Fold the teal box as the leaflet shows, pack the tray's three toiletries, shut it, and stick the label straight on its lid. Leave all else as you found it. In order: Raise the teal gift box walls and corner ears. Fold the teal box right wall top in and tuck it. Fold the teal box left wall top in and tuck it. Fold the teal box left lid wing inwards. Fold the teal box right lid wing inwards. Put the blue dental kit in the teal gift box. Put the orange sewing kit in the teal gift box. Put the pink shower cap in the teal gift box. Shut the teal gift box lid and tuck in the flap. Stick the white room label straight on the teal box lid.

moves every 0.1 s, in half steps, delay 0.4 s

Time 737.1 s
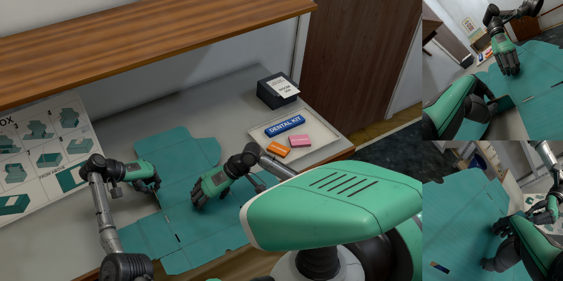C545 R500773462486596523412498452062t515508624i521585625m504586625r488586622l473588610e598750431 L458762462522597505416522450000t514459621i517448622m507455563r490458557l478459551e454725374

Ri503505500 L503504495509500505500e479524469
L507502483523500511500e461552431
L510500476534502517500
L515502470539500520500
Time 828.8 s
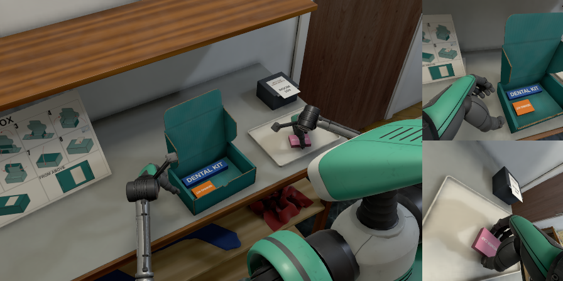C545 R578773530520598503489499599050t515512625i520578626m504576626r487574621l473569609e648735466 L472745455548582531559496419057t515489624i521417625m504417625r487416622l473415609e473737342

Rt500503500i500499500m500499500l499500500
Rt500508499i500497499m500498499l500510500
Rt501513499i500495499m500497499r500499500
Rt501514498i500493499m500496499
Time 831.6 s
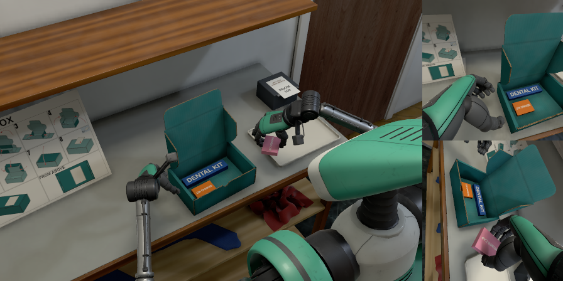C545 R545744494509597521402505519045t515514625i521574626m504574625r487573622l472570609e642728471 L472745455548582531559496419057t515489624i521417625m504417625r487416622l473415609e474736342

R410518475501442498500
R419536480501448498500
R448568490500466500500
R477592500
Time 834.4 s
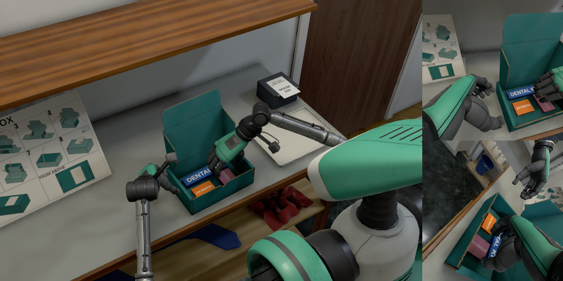C545 R513757483494597522415507447057t515511625i521584626m504582626r487582622l472585609e613730469 L472745455548582531559496419057t515489624i521417625m504417625r487416622l473415609e473736341

R521470475472544512500t500499500i500499500l500498500
R520472474471544511500t500504499i500497499m500497499
R520474474471544511500t500502500i500498500m500499500
R520474474472542512500t500504499i500498499m500499499
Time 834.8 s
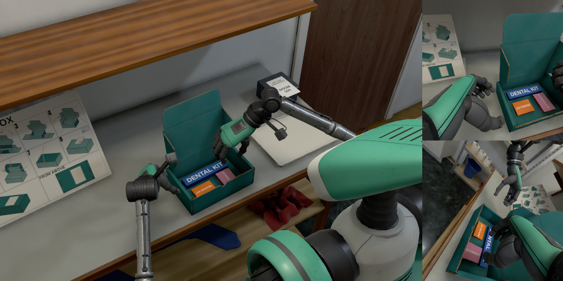C545 R517741479492599512408498462035t515522625i521572626m504572626r487573622l472573609e615727471 L472745455548582531559496419057t515489624i521417625m504417625r487416622l473415609e473736341

R514484485483526509500t499500500i500500501m500501500
R504494493494510503500t500499500
hold
hold
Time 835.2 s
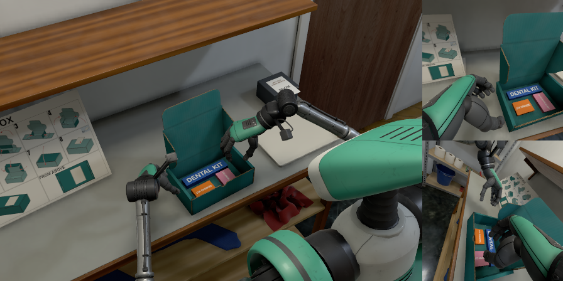C545 R521735473485599495401485494031t515524624i521570625m504569625r487570622l472572609e624730471 L472745455548582531559496419057t515489624i521417625m504417625r487416622l473415609e474736341

Ri500500499
Re514474515
Re528448528
Re533434531
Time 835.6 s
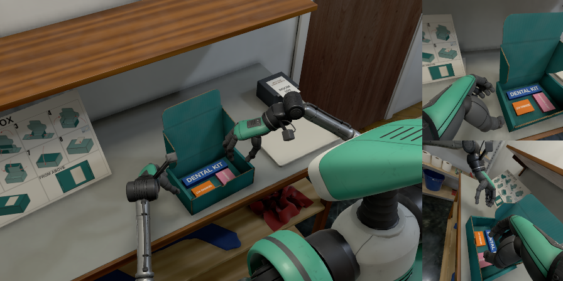C545 R521734471482598492402482504031t515524624i521570626m504570625r487570622l472572609e627732470 L472745455548582531559496419057t515489624i521417625m504417625r487416622l473415609e474736341

Re530434524
Re527432521
Re522432518
R502500501e520434514
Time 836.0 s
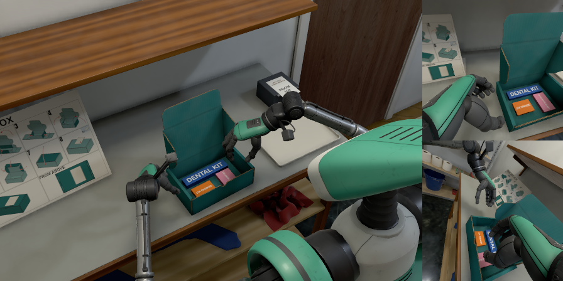C545 R521734471482598492402483503031t515523624i521570625m504570625r487570622l472572609e629727473 L472745455548582531559496419057t515489624i521417625m504417625r487416622l473415609e474736341

R502500501e513442510
Re509466505
hold
hold
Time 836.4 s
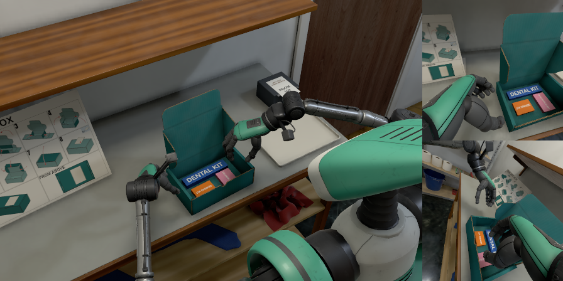C545 R521734471482598492402483503032t515523624i521570625m504570625r487570622l472572609e635713477 L472745455548582531559496419057t515489624i521417625m504417625r487416622l473415609e474736341

hold
R480472523500518504500t500504500i500496500m500496500r500496500l500496500 L527526521500498500500
R458446545501538510500 L550552537
R448434557501548514500t500501500i500501500m499500500 L547560535
R447436555503548515500t500505499i500499500m500499500 L524550519500498500500
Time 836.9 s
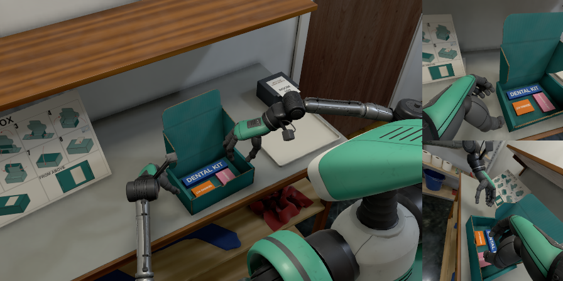C545 R521734471482598492402482503032t515523624i521570625m504570625r487570622l472572609e637706478 L472745455548582531559496419057t515489624i521417625m504417625r487416622l473415609e473736342

R447434555503548515500t500501500m500499500 L507536504
R446432552503548515500t500503500m500499500 L502526497
R447436555503548515500t500506499i500497500m500498500e442468496 L500528496
R445436558503548515500t500499500i500499500m500499500 L502530501
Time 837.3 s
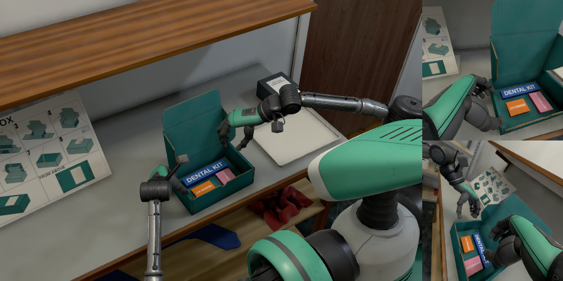C545 R514726479475597496406477524025t515527624i521567625m504567625r487566622l472569610e632702479 L479753460548582531559496420057t515489624i521417625m504417625r487416622l473415609e476741345

R444436560501548514500 L503530499t495502500
R444442555502546513500 Lt493501500
R452472546503536511500 L504528500t492501500
R462508533502524508500 Lt491502501i498500501
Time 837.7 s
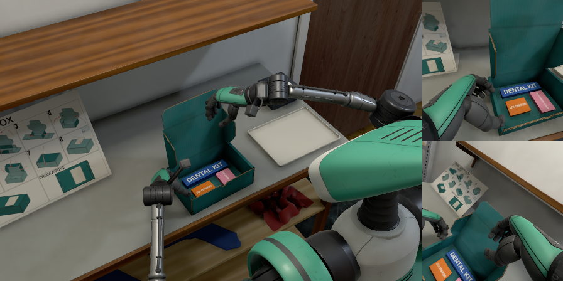C545 R503712490466594507422467553021t515530624i521566625m504566625r487566622l472568610e621697479 L479756460548581533560497420056t519488624i521417625m504417625r487416622l473415609e477742344

R475542523 Lt490502501
R484554511502506501500 Lt489502500
R491538507e498510499 Lt488502499i498499500
R495516504500500500500 Lt488502499
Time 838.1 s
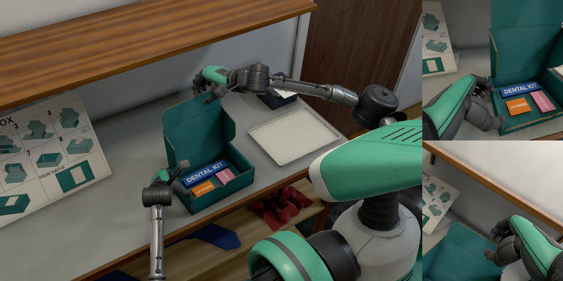C545 R493701501461590519445461573022t515528624i521565625m504566625r487566622l472568610e607692476 L479757460548581533560497420056t520489624i522417625m504417625r487416622l473415609e477742344

Lt487501499i498498500
Lt486502499
Lt486502499i498498500
Lt485502499
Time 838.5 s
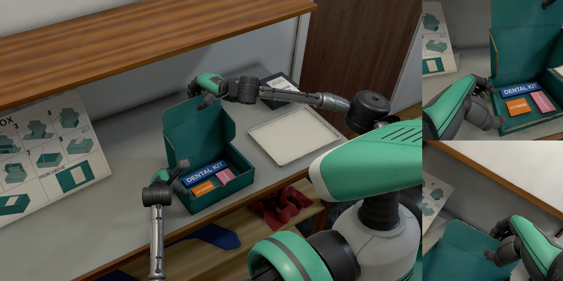C545 R489709504461589522450459576023t515528624i521565625m504566625r487566622l472568610e604695475 L479756461548581533560497420056t519489625i522418626m504417625r487416622l473415609e477742344

R495502504
R494502506 Lt485502499
Lt484502499
Li499498500
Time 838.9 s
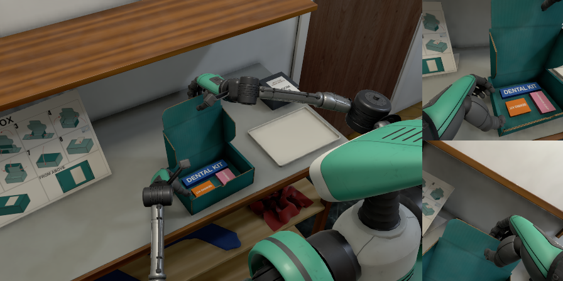C545 R489709504461589522450459576023t515528624i521565625m504566625r487566622l472568610e604695475 L479756461548581533560497420056t518489624i521418625m504417625r487416622l473415609e477742344

Lt483502498
Lt483503498
Rt500503500i500497500m500496500r500496500l501495500 Lt482503498i500497500
Rt500504500i500496500m500495500r500495500l501494500
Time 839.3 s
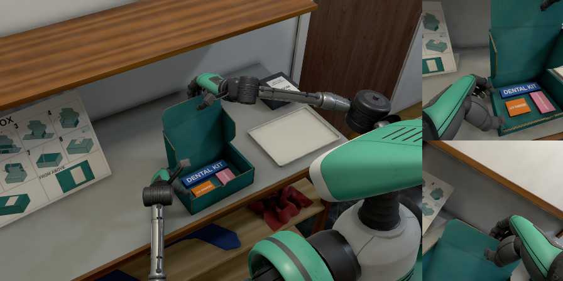C545 R489709504461589522450459576023t515528624i521565625m504566625r487566622l472568610e604695475 L479756461548581533560497420056t518489624i520418625m504417625r487416622l473415609e477742344

Ri500496500m500495500r500495500l500494500 Lt482503498i500497501
Rt500503500i500496500m500495500r500494500l500494500 Lt481503498
R496504502t500503500i500496500m500495500r500495500l500494500
Rt500503500i500496500m500495500r500494500l500494500 Lt481503498
Rt500503500i500496500m500495500r500494500l500494500 Lt481503498
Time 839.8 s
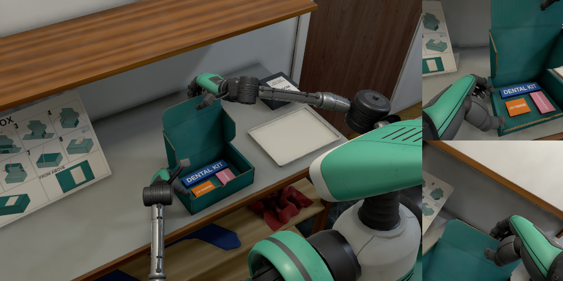C545 R489709504461589522450459576018t515530624i521563625m504563625r487563622l473565610e604695475 L479756461549581533560496420056t517489624i521417625m504417625r487416622l473415609e477742344

Rt500503500i500495500m500495500r500494500
Rt500499500i500495500m500495500l500499499 Lt480503497i500498499
Ri500495500 Li500499499
Rt500506499i500498499m500499499r500497500l501498499
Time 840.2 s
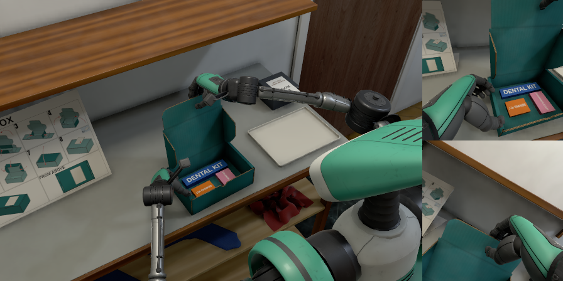C545 R489709504461589522450459576009t515534624i521558625m504556625r487557622l472557610e604695475 L479756461549581533560496420057t516489624i521416626m504417625r487416622l473415609e477742344

Rt501515496i500495497m500498498l501500500 Lt480504498
R496502502t502522492i499492495m500497497
Rt502521492i499492496m501496498r501496498l500499500 Lt479503498
R499502497505500503500i499491497m501495498r501494497 Lt479504497
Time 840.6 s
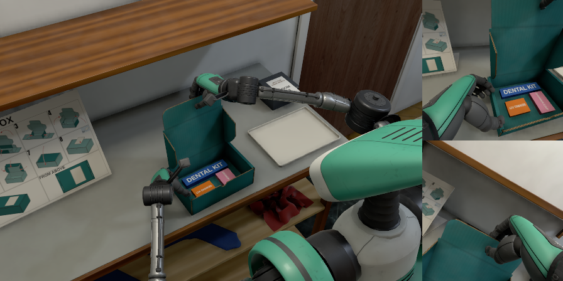C545 R489709504461589522449459576004t515533624i521553626m504551625r487551622l472555609e604695475 L479756461549581533560496420057t516489624i521416625m504417625r487416622l473415609e477742345

R510502483516502512500 Li500500501
R521506468527502518500l501497499
R525508461533500522500r502495498 Li500501500
R525512461537500524500
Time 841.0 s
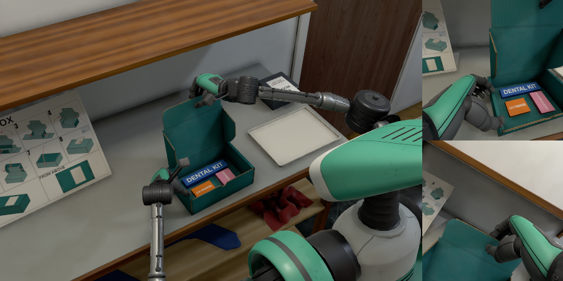C545 R489709504461589522449459576000t515537624i520553624m504551624r487550622l472555609e604695475 L479756461549581532560495420057t516489624i521416625m504417625r487416622l473415609e477742345

R523518460540502526500e534540506
R522522462543502530500e527544502
R521530464545500531500e522550499
R519536467543500530500e516554493 Lt480505498
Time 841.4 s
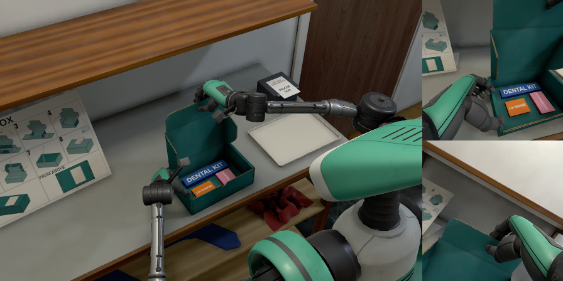C545 R493709499452580536455442568000t516537624i520552625m504550625r487549622l472554609e611699477 L479756461549581532560495420057t516489624i521416626m504417625r487416622l473415609e477742345

R516546472541502529500e506554490 Li499501500
R510552478534502525500
R505560487527500518500
R500562496516500512500t500511497i500494498m500496498r501495498l500498500 Lt480507497i501500500
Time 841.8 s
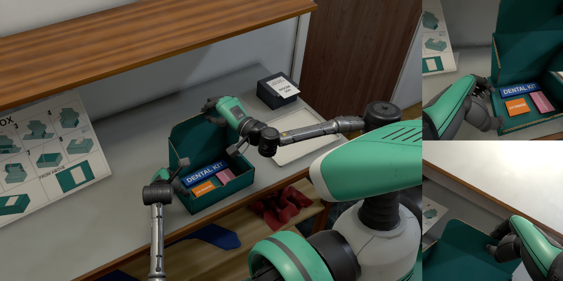C545 R498710491438554557469417546000t516537624i520553625m504550625r487549622l472554609e617708477 L479756461549581532560495420057t516489624i521417625m504417625r487416622l473415609e477742345

R496564502509500508500t500502499i500499499m500498499r500498499l500501500 Lt481507497
R493560505505500503500t500499500i500502500m500500499r500499500e489524491
R490556508502500501500t501500499i500503500m500501500r500500499l500503500e487518490
R492550509t501500499i500503500m500500499r501500499l500503500e489516491 Lt481507498
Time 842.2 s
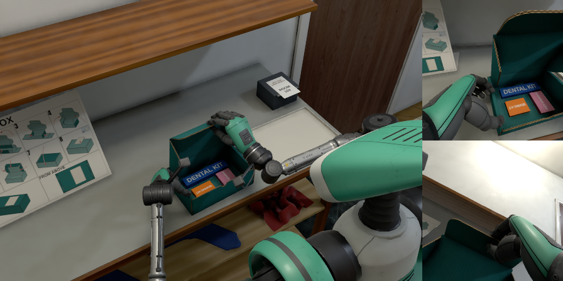C545 R501716486431526567485404522000t516539623i520552625m504552625r487551623l473554609e618717475 L479756461549581532560495420056t516488625i520417625m504417625r487416622l473415609e477742345

R493538508t501500499i500503500m500499498r501499499l500504500
R496514502495502497500t501500499i500505500m501498497r501499498l500505500
R503470488492506493500t501494499i500511500m501507498r502505497l500509500
R509432477485510489500t500486500i500515501m501511498r502512495l499514500e506474510 Lt482507497
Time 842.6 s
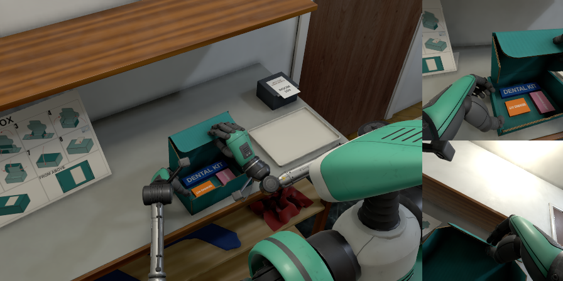C545 R501726486430519569489402516006t515534624i520554625m504556627r486556625l473555609e617722474 L479756461549581532560495420056t516489624i521417625m504417625r487416622l473415609e477742345

R508408482475510483500t500487501i500513501m500513498r501513496l500511501e503456515
R501406494466508475500t499494501m499508500r500510498l500510500e498448515 Li499500500
R494414506459504471500m499503500r500503501e492444514 Lt482506498
R483430520458502469500m499500501e483444509 Lt482506498i499500500
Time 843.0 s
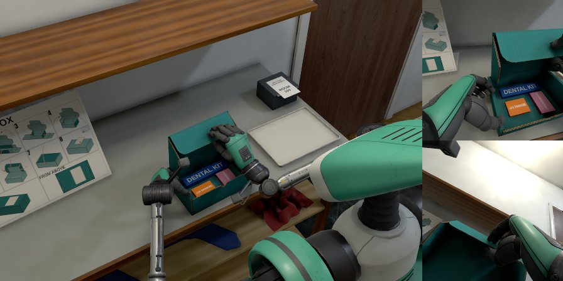C545 R502727485432521570488402518014t516531624i520560625m505561626r487561624l473561609e617722473 L479756461549581532560495420057t516489625i521417625m504417625r487416622l473415609e477742345

R469462542459502467500t500501500r500499501e468450502
R454490563461506468500e458458496 Lt483505498
R444512576465508468500e446468489
R448520574472508472500e446476485
